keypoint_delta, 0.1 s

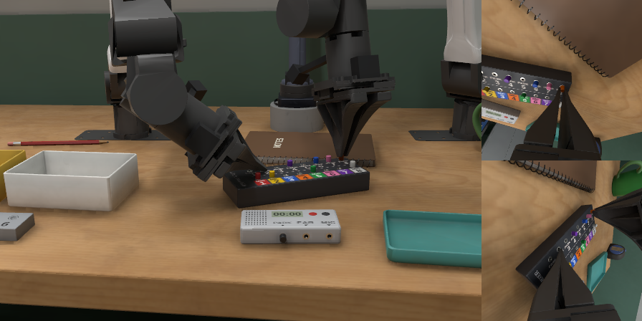R 20 228 698, 78 62 10, 62 -78 7, 0. L 134 220 739, 8 96 -26, 95 0 31, 5. Camera 263, -1 30 95, 100 2 0

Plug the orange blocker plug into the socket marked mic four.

R500500500 L500496500495500498505501502
